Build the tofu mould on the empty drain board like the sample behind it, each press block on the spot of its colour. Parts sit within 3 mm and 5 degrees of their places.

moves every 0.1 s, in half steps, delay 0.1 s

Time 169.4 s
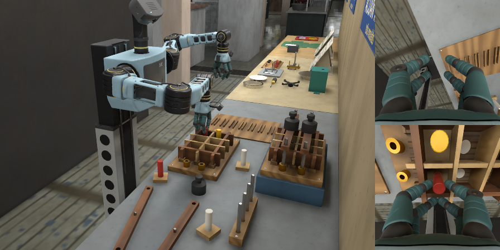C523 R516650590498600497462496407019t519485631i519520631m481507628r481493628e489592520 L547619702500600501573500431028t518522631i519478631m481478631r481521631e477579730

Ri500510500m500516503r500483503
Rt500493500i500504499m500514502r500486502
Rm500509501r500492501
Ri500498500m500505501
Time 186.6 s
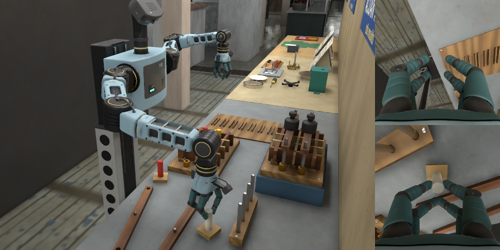C523 R512655450500600500429500429015t518485629i519516631m481505626r481495626e444592486 L547619702500600501573500431028t518522631i519478631m481478631r481521631e477579730

R498456505
R497428512e491470495
R498406531500498500500
R496394558500494500500
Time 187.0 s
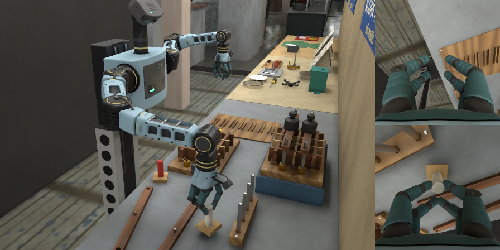C523 R512650451500600500429500429015t518485629i519516631m481505627r481495627e443590486 L547618702500600501573500431028t518522631i519478631m481478631r481521631e477579730

R496398584501492502500
R494412609501490502500
R494430624501490502500
R494444635501488502500
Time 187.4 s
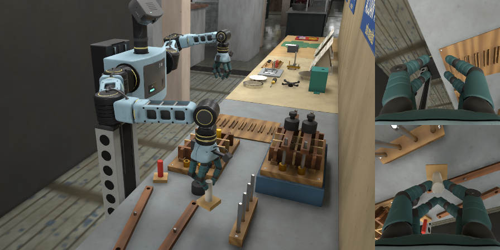C523 R512635462500600499432499427015t518485629i519516631m481505627r481495627e439585485 L547619702500600501573500431028t518522631i519478631m481478631r481521631e477579730

R494458641501488502500
R494468646503488501500
R493478648503488501500
R492484651503486501500
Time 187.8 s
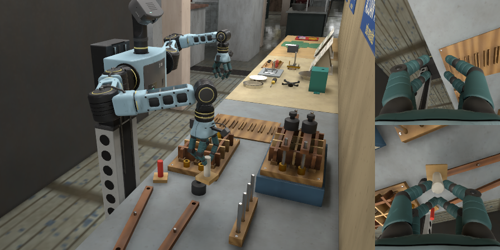C523 R511627483500600498437499423015t518485629i519516631m481505627r481495627e436584484 L547619702500600501573500432028t518522631i519478631m481478631r481521631e477579730

R494490650501486502500e528492504
R494494650501486502500e537486506
R494498650501486502500e547486508
R492498651503488501500e557488513
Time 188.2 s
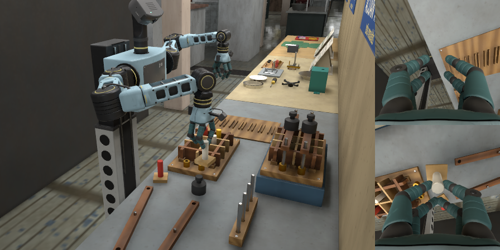C523 R511625504500600498442498419015t518485629i519516631m481505627r481495627e439583485 L547619702500600501573500431028t518522631i519478631m481478631r481521631e477579730

R492500651503488501500e568490517
R492500651503488501500e579492523
R494500650503486501500i500464478m500477485r500523485
R493500648501486502500
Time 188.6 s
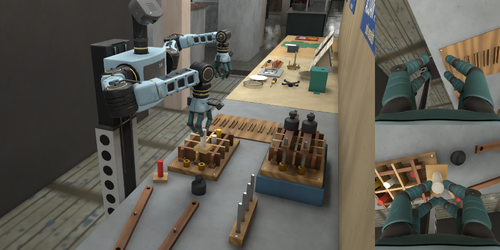C523 R510625530499600498448498415015t518485629i519516631m481505627r481495627e449581487 L547619702500600501573500431028t518522631i519478631m481478631r481521631e477579730

R494500650500486500500
R492500651502488499500
R492504645502488499500
R492512631503488501500
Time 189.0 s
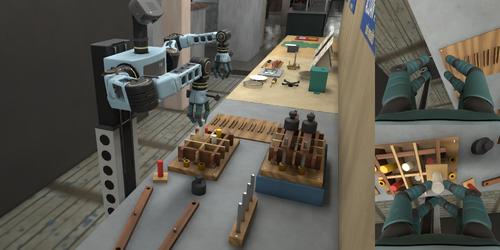C523 R510625553499600497454497411015t518485629i519516631m481505627r481495627e464579494 L547619702500600501573500431028t518522631i519478631m481478631r481521631e477579730

R494524609503490501500
R494538578
R494544548502496499500e532514530
R495540524e514510513
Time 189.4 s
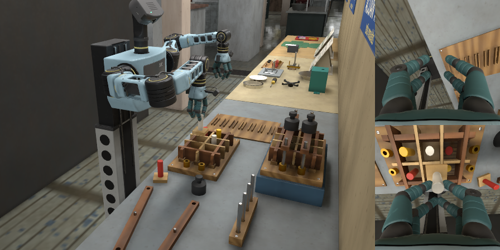C523 R509628571498600497459497409015t518485629i519516631m481505627r481495627e477579504 L547619702500600501573500431028t518522631i519478631m481478631r481521631e477579730

R498528510
R497516503
hold
hold
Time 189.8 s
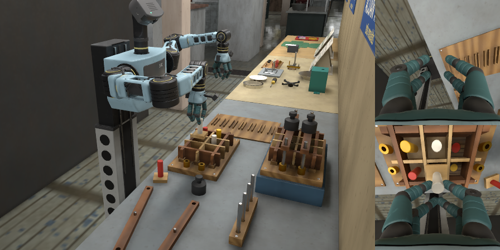C523 R509633575499600497460497408015t518485629i519516631m481505627r481495627e479581506 L547619702500600501573500432028t518522631i519478631m481478631r481521631e477579730

hold
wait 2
R498502496
R500506496497500499500
R500510496
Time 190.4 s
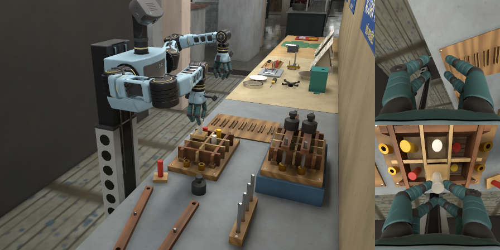C523 R509634575499600498460497408015t518485629i519516631m481505627r481495627e479581506 L547619702500600501573500431028t518522631i519478631m481478631r481521631e477579730

R498512496
R497514499500500500500
R496514500
R497514499
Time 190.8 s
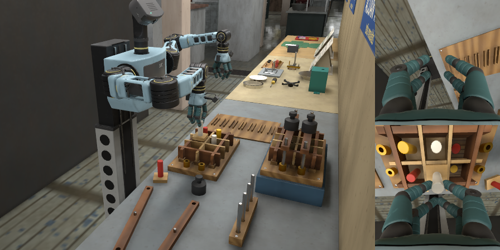C523 R509635574499600496460496408015t518485629i519516631m481505627r481495627e479582506 L547619702500600501573500431028t518522631i519478631m481478631r481521631e477579730

R497514499
R497514499
R497514499
R497516499
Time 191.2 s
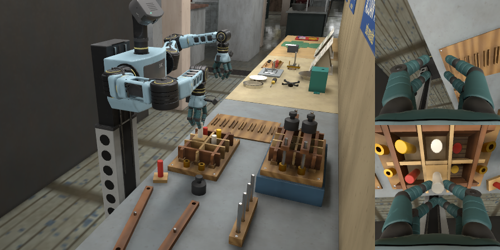C523 R509638574499600497460497408015t518485629i519516631m481505627r481495627e479583506 L547619702500600501573500431028t518522631i519478631m481478631r481521631e477579730

R497516499t500522490i500464477r500523484
R497514499
R497514499
R497514499
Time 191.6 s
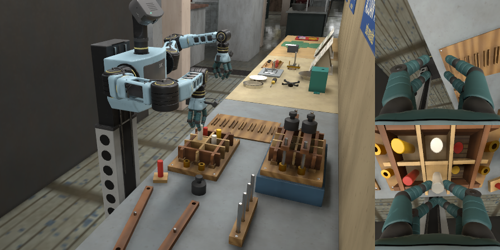C523 R509641574499600497460496408015t518485630i519516630m481505627r481495627e479584506 L547619702500600501573500431028t518522631i519478631m481478631r481521631e477579730

R497514499
R497514499
R497516499
R497516499
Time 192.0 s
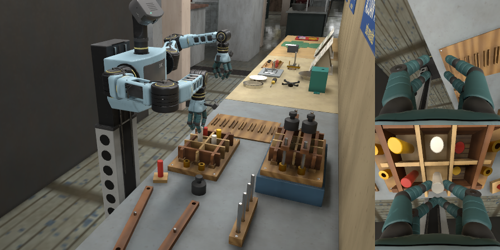C523 R509643574499600497460497408015t518485630i519516630m481505627r481495627e479585506 L547619702500600501573500431028t518522631i519478631m481478631r481521631e477579730

R497514499
R497514499
R497514499
R497514499
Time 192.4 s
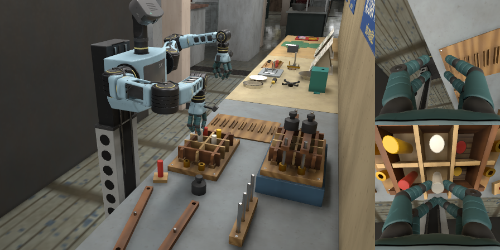C523 R509646574499600497460496408015t518485630i519516630m481505627r481495627e479586506 L547619702500600501573500431028t518522631i519478631m481478631r481521631e477579730

R497514499
R497516499
R497516499
R497514499
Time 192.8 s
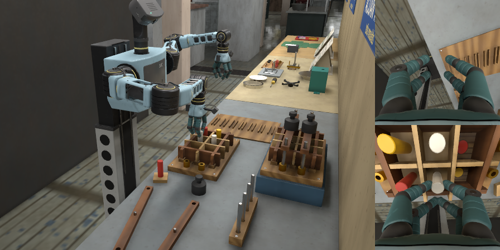C523 R509648574499600497460497408015t518485630i519516630m481505627r481495627e479588506 L547619702500600501573500431028t518522631i519478631m481478631r481521631e477579730

R497512499
hold
hold
hold
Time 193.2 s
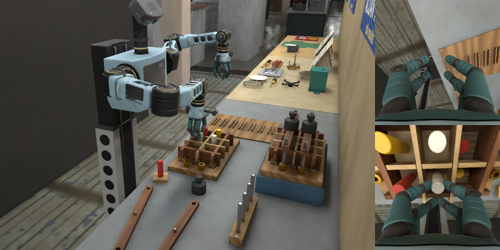C523 R509650574499600497460497408015t518485630i519516630m481505627r481495627e480588506 L547619702500600501573500431028t518522631i519478631m481478631r481521631e477579730

hold
R497500499
R497500499500500500500
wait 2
R497500499
hold
Rm500478485r500522484
Rm500479485r500521484
hold
Rm500480485r500520485
Rr500519485
Rm500481485
Rt501518493i500469483m500486490r500514490
Rt500507498i500487495m500498497r500503497
Rt500499500i500501500m500506501r500494501
Rt500497500i500503500m500509501r500492501
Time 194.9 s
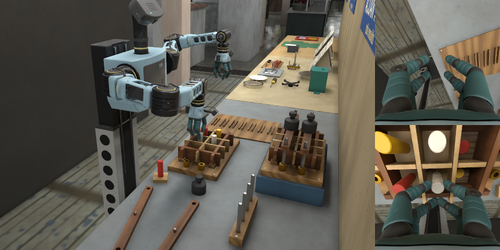C523 R509650574499600497460497408015t518484630i519516631m481506625r481495625e480588506 L547619702500600501573500431028t518522631i519478631m481478631r481521631e477579730

Rt500496500i500504500m500509502r500491502
Rt500489501i500510500m500516504r500483504
Rt500491501m500515504r500484504
R497498499t500494500i500506500
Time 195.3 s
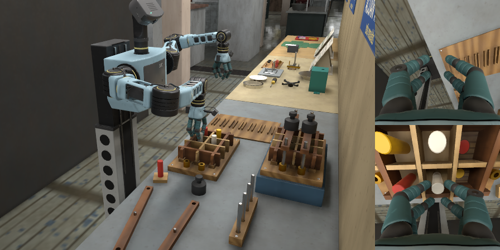C523 R509650574499600497460497408026t518479630i519521631m481516627r481484627e480588506 L547619702500600501573500431028t518522631i519478631m481478631r481521631e477579730

Rt500499500i500502500m500507502r500493502
R497490499m500503501
R497480499
R494458500500498500500
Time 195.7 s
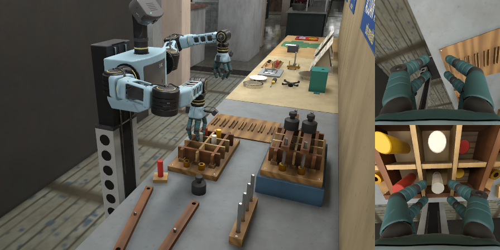C523 R509650574499600497460496408038t518473631i519527631m481528630r481472631e480588506 L547619702500600501573500431028t518522631i519478631m481478631r481521631e477579730

R487440501500494500500
R476436504503486501500r500501500
R464442507503478501500
R447460509503468501500m500499500
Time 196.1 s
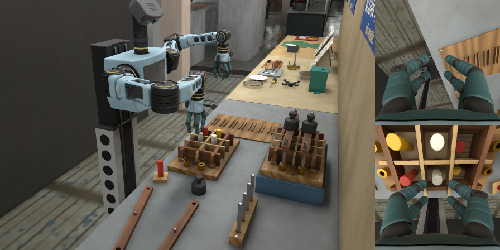C523 R508643574499600497462497408037t518473631i519527631m481528631r481472631e479585505 L547619702500600501573500431028t518522631i519478631m481478631r481521631e477579730

R437474511503462501500
R436490512504460500500
R437504511504460500500
R446518510504466500500
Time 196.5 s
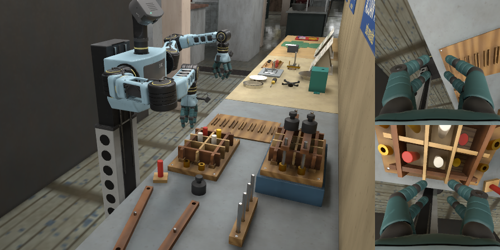C523 R501637576499600498478498402037t518473631i519527631m481528631r481472631e478583504 L547619702500600501573500431028t518522631i519478631m481478631r481521631e477579730

R456528510503472501500
R470530506502482499500
R482528503500490500500
hold
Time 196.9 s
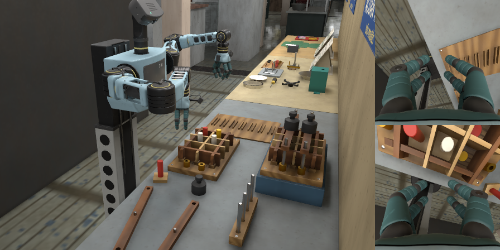C523 R493640578500600500496500400037t518473631i519527631m481527631r481472631e477585503 L547619702500600501573500431028t518522631i519478631m481478631r481521631e477579730

R494510500500498500500
R496504500
hold
hold
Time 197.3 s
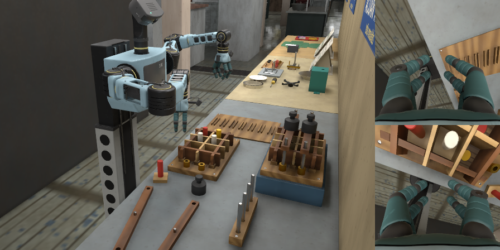C523 R491643578500600500499500400037t518473631i519527631m481527631r481472631e477586503 L547619702500600501573500431028t518522631i519478631m481478631r481521631e477579730

hold
B500494500
B500483500
L495496493500500500500 B500469500
B501458500
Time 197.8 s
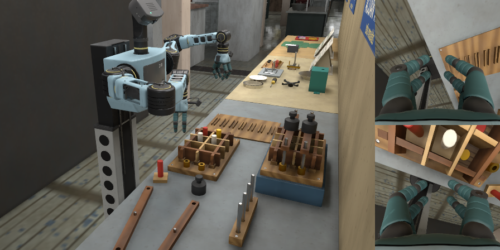C523 R491643577500600499499499400037t518473631i519527631m481527631r481472631e476587500 L547619701500600500573500432028t518522631i519478631m481478631r481521631e476579727

B501448500
B501441500
B500438500
R498498501 B500438500
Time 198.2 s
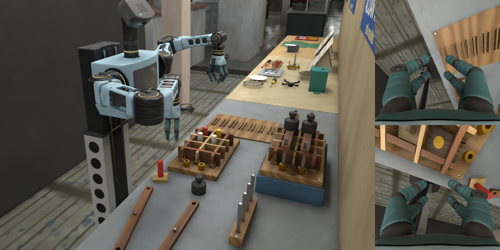C523 R482643555500600500499500400037t518473631i519527631m481527631r481472631e467587480 L538618679500600500573500431028t518522631i519478631m481478631r481521631e468579707

L497500503 B501440500
B501445500
B501453499
B500463499
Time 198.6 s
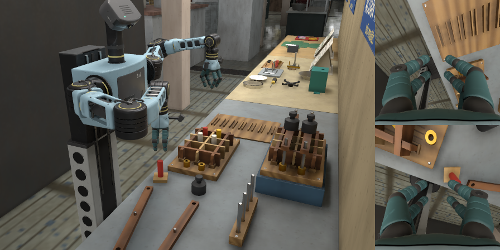C523 R472643531500600500499500400037t518473631i519527631m481527631r481472631e458586457 L528618655500600500573500432028t518522631i519478631m481478631r481521631e458579683

B500475500
B500489500
hold
hold
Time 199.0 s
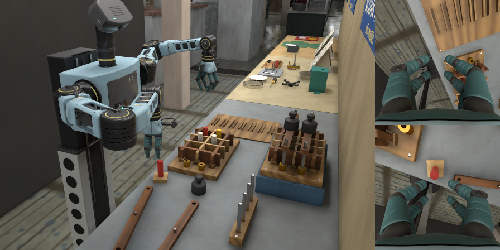C523 R467643520500600500499500400037t518473631i519527631m481527631r481472631e453586446 L523618644500600501573500431028t518522631i519478631m481478631r481521631e454579672

hold
hold
hold
R497510497
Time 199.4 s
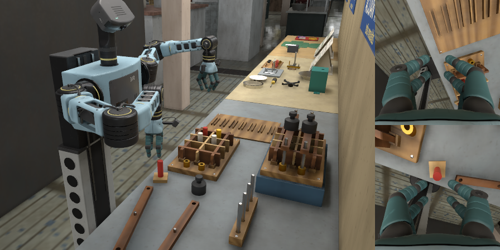C523 R468643522500600500499500400037t518473631i519527631m481527631r481472631e453586446 L524619646500600500573500431028t518522631i519478631m481478631r481521631e454579673

R498522501
R499528503
R498526501
R497518499
